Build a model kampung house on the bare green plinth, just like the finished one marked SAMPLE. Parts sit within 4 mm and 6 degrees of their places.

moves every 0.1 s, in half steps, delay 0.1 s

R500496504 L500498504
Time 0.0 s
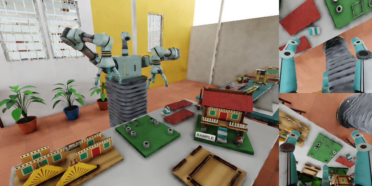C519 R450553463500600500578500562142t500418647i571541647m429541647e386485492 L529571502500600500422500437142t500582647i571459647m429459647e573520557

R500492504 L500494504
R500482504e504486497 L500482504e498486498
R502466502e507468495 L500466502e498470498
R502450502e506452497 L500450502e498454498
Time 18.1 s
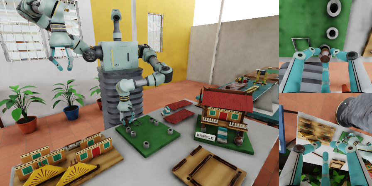C519 R413523412500600500591500542029t500477647i520511647m480511647e358455456 L474617447500600500461500408030t500522646i520488647m479488646e540545470

hold
hold
L504502502
L504508500502500498500
L504512500
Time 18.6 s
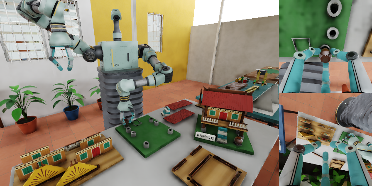C519 R413523412500600500591500542029t500477647i520511647m480511647e358455456 L474618447500600500461500408030t500523647i520488646m479488646e540545470

L502514502
L502510502
L502506502
Lt500491496i489505495
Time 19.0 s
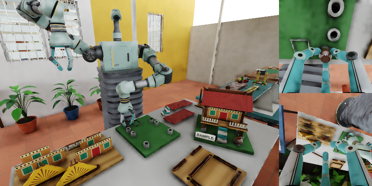C519 R413523412500600500591500542029t500477647i520511647m480511647e358455456 L475620447501600501461501408030t500523647i520488646m479489646e539547470

hold
L502498504
hold
hold
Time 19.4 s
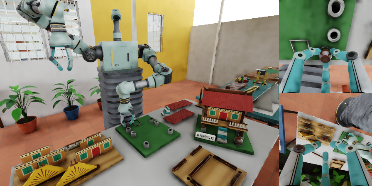C519 R413523412500600500591500542029t500477647i520511647m480511647e358455456 L475621447501600501461501408030t500522646i520488646m479489646e539547470

hold
Lt500494498i492505497m509504497
L502496502t500498499i497502499m503501499
Lt500501500i501500500m499500500
L502494502t500502500i502499500m498499500
L500482502t500503500i503498500m498499500
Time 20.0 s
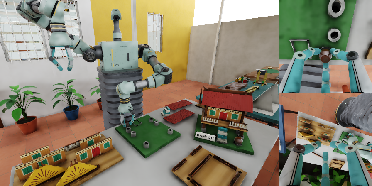C519 R413523412500600500591500542029t500477647i520511647m480511647e358455456 L475621447501600501461501408032t500523647i521488647m478488647e539547470

L500466502t500504500i503498500m497498500
L503446504t500506500i504497500m496497500
L511436507t500496500i496503500m505502500
L532444518t500495499i495503499m506503499
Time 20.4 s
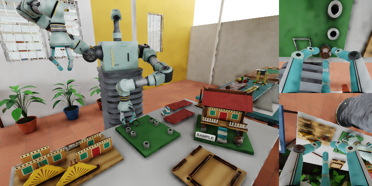C519 R413523412500600500591500542029t500477647i520511647m480511647e358455456 L475616447501600501461501408041t500528647i524485647m475486647e540544469

L555458531t500497500i498502500m503502500
L581472548t500498499i498501499m503501499
L598474556t500495499i494503498m506503498e597486550
L610476561t500499500i499501500m502501500
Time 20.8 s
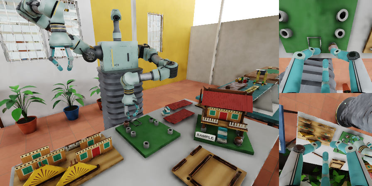C519 R413523412500600500591500542029t500477647i520511647m480511647e358455456 L484607452501600501461501408032t500524646i521488646m479488647e550537472

L611476562t500497499i496503498m504503498
L609476563t500501500i500500501m500500501
L607476563t500497499i496502499m504502499
L610476561t500501501i501500501m500500501
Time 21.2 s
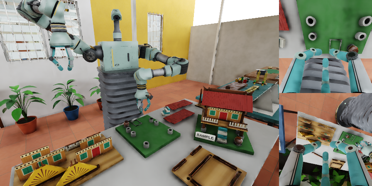C519 R413523412500600500591500542029t500477647i520511647m480511647e358455456 L504603463500600501461501408023t500521645i517490645m483491645e569534484

L610476561i502499501m497498501
L609478563500500500500
L609476563
L611476564
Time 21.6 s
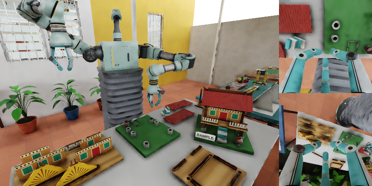C519 R413523412500600500591500542029t500477647i520511647m480511647e358455456 L524599474500600501461501408026t500522646i518490646m482490646e586528503

L610476561
L610478561
L608478561
L610476561
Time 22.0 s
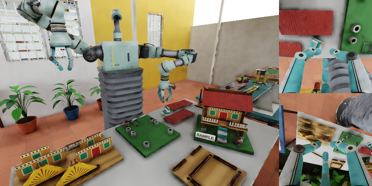C519 R413523412500600500591500542029t500477647i520511647m480511647e358455456 L545595485500600500461500408027t500522646i518490646m481489647e597521528

L610476561
L610476561
L608476561
L608476561
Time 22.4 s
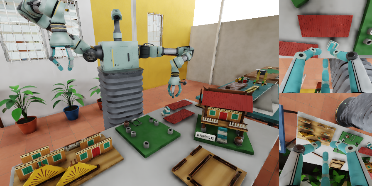C519 R413523412500600500591500542029t500477647i520511647m480511647e358455456 L565591496500600500461500408027t500522646i518490646m481489647e600516555

L608476561
L608476561
L610476561
L610476561
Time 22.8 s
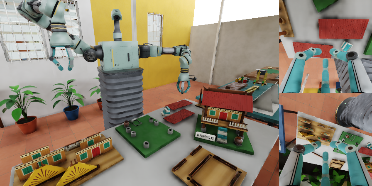C519 R413523412500600500591500542029t500477647i520511647m480511647e358455456 L585587507500600500461500408027t500522646i518490646m481489647e597514575

L608476561500500500500
L608476559
L608476561
L606476561
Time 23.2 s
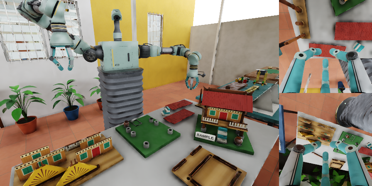C519 R413523412500600500591500542029t500477647i520511647m480511647e358455456 L606583518500600500461500408027t500522646i518490646m481489647e592514587

L602476558e492504513
L589482551e496504503
L572490541e498504498
L545506528e501500494
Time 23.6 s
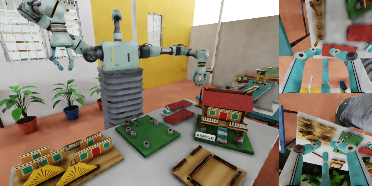C519 R413523412500600500591500542029t500477647i520511647m480511647e358455456 L625580529499600500461500408027t500522646i518490646m481489647e591514590

L524518515500500498500e501500492
L507518505e503500494
L502510500e503500494
L498502500e503500494
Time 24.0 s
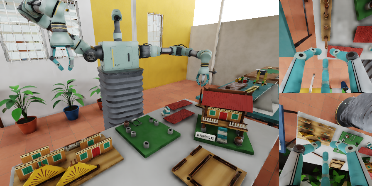C519 R413523412500600500591500542029t500477647i520511647m480511647e358455456 L632582533500600500461500408027t500522646i518490646m481489647e591514590

Le500502498
hold
hold
hold
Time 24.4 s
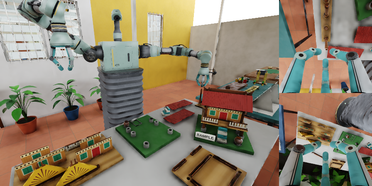C519 R413523412500600500591500542029t500477647i520511647m480511647e358455456 L632583532500600500461500408027t500522646i518490646m481489647e591514590

hold
hold
L496498500
L494496499
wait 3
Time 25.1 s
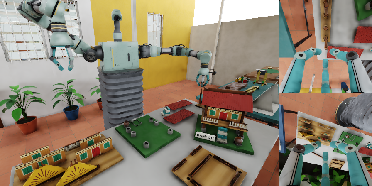C519 R413523412500600500591500542029t500477647i520511647m480511647e358455456 L631583532500600500461500408027t500522646i518490646m481489647e591514590

L498508500
L496522500
L496540498
L496550498
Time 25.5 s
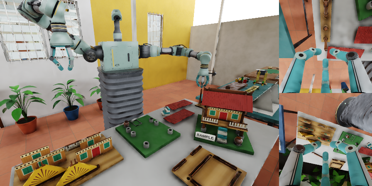C519 R413523412500600500591500542029t500477647i520511647m480511647e358455456 L631586532500600500461500408027t500522646i518490646m481489647e591514589

L498556500
L498556500t500496500i497502500m503502500
L496548502i496502500m504503500
L498536502t500496500i496502500m504503500
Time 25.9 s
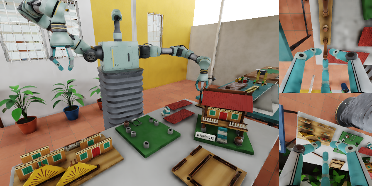C519 R413523412500600500591500542029t500477647i520511647m480511647e358455456 L631596531500600500461500408024t500520646i517490646m482490647e592515587

L498518502t500496500i496502500m504503500
Lt500496500i496502500m505502500
Lt500496500i496502500m505502500
Lt500496500i496502500m505502500
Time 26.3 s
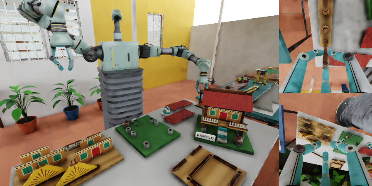C519 R413523412500600500591500542029t500477647i520511647m480511647e358455456 L631600532500600500461500408013t500515646i512493647m487493647e593515585

Lt500496500i496503500m505503500
Lt500499499i497502498m503502498
Lt500494496i491505494m509505494
L498498502t500489494i486508491m514508490
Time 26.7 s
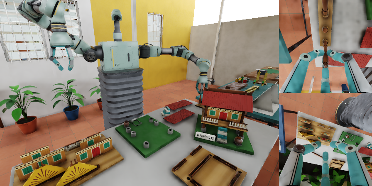C519 R413523412500600500591500542029t500477647i520511647m480511647e358455456 L631600532500600500461500408009t500513647i511494647m490494647e593515585

Lt500488493i484508490m516509489
L498494502t500488494i485508491m515509490
L498480502
L498462500
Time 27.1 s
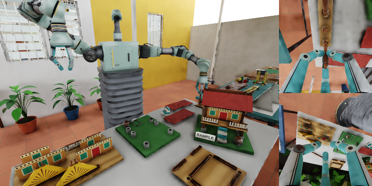C519 R413523412500600500591500542029t500477647i520511647m480511647e358455456 L631600532500600500461500408006t500512646i510495646m491494646e593515585

L494442497
L489430493
L473434475
L455446456
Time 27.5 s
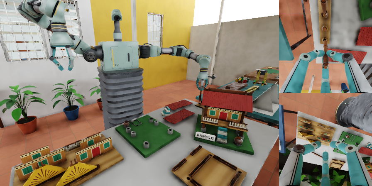C519 R413523412500600500591500542029t500477647i520511647m480511647e358455456 L630590531500600500461500408006t500512646i510495646m491494646e592515588

L434466432
L419482416
L410492407
L408494407
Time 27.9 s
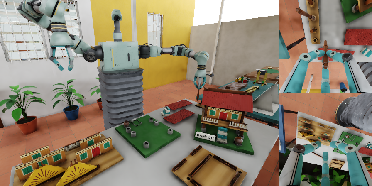C519 R413523412500600500591500542029t500477647i520511647m480511647e358455456 L618585518500600500461500408006t500512646i510495646m491494646e593514584

Re502498498 L406494406e523492426
L406494408
L408492407
L406494408
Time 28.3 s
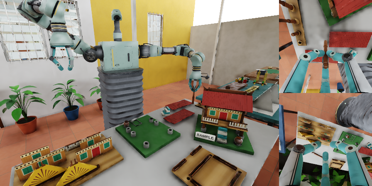C519 R413523412500600500591500542029t500477647i520511647m480511647e358455456 L601584500501600500461500408006t500512646i510495646m491494646e598513572

L406494406
L408494407
L408494407
L408494407
